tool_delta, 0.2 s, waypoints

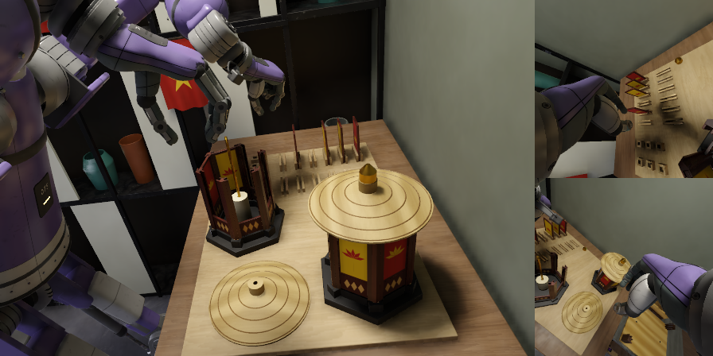R -127 190 428, 0 100 0, 98 0 18, 34, tips 15 22 124, 21 72 125, 4 71 125, -12 72 122. L -50 326 797, -15 94 30, -88 1 -48, 7, tips 15 -31 124, 16 -62 125, 6 -44 74, -10 -40 66. Base. Camera 564, -8 54 84, 99 15 0

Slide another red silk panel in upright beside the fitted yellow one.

R500500500500500500501t500500500m500500500r500500500 L486466537506499518501t500500500i500500500m500500500r500500500 B500500500
